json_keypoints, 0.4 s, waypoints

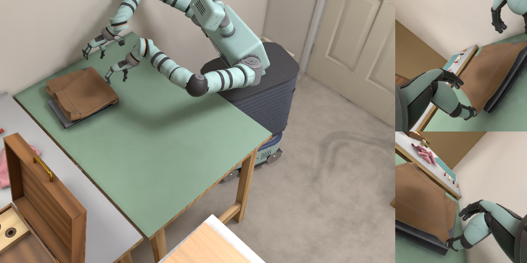R 739 -197 126, 27 -2 -96, 96 -7 27, 55, tips 12 6 104, 18 73 105, 3 73 105. L 698 0 132, 24 -2 -97, -97 5 -24, 55, tips 12 -5 104, 18 -73 105, 4 -73 105. Base. Camera 968 1315 1392, -29 -56 -78, -90 44 1
{"right": {"points": [706.0, -194.1, 241.6, 702.7, -194.0, 115.9, 774.6, -199.5, 136.4], "thumb": [12.2, 5.7, 104.4], "index": [17.7, 73.4, 105.1], "middle": [3.1, 73.3, 104.9]}, "left": {"points": [669.2, 1.7, 248.6, 661.4, 1.6, 123.1, 734.5, -2.3, 141.2], "thumb": [12.2, -5.3, 104.3], "index": [18.0, -73.3, 105.2], "middle": [3.5, -73.4, 105.2]}, "base": [0.0, 0.0, 0.000]}

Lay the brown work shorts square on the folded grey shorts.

{"right": {"points": [720.9, -194.3, 276.7, 698.2, -193.0, 151.8, 779.6, -199.7, 164.3], "thumb": [12.5, 2.2, 104.4], "index": [17.8, 76.8, 105.1], "middle": [3.0, 76.8, 104.9]}, "left": {"points": [686.7, 16.5, 281.7, 657.5, 17.0, 158.1, 740.2, 14.6, 166.5], "thumb": [12.2, -1.1, 104.4], "index": [18.1, -76.9, 105.2], "middle": [3.5, -76.9, 105.2]}}
